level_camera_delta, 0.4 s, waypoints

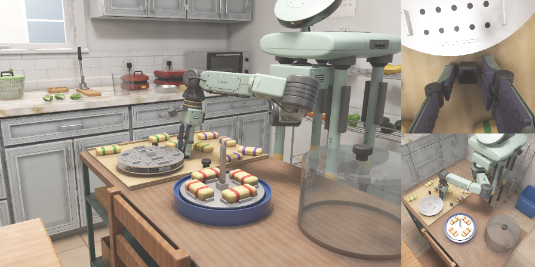R -52 375 1200, -16 98 -8, -45 0 89, 33. Base. Camera 417, 0 26 97, 100 0 0

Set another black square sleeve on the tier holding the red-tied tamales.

R500500500500500500482
